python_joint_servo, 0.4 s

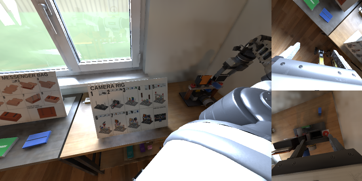R joints 100 107 -87 41 -93 82 -32, 129 -818 228, 23 -16 -96, -56 -83 0, 75. L joints 136 65 -118 117 -73 89 48, 391 281 337, 15 0 -99, 0 -100 0, 110. Torso joints 419. Base. Head -40 41. Camera 104 -54 540, 58 -48 -66, -64 -76 0
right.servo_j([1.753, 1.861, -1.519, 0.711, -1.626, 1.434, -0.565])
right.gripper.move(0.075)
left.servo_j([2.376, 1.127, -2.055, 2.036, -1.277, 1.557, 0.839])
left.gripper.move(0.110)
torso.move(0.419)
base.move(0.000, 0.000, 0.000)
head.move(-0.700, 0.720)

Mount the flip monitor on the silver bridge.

right.servo_j([1.760, 1.867, -1.543, 0.719, -1.612, 1.422, -0.562])
right.gripper.move(0.069)
